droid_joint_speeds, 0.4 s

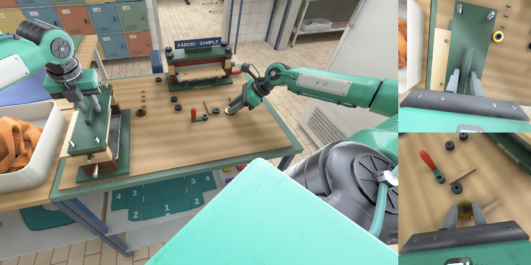R joints 106 107 -118 109 -71 47 -46, 452 -560 34, 52 37 -77, 59 -81 1, 33. L joints 98 1 -91 71 91 -83 40, 644 -131 163, 16 -9 -98, -51 -86 0, 25. Torso joints 628. Base. Head -44 47. Camera 112 -58 533, 49 -47 -74, -69 -72 0

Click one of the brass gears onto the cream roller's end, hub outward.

[0.00, -0.02, -0.01, -0.01, 0.01, -0.02, 0.00, 1.00, 0.00, 0.00, 0.00, -0.01, 0.00, 0.00, -0.01, 0.78, 0.000, 0.000, 0.000, 0.000, 0.00, 0.00]
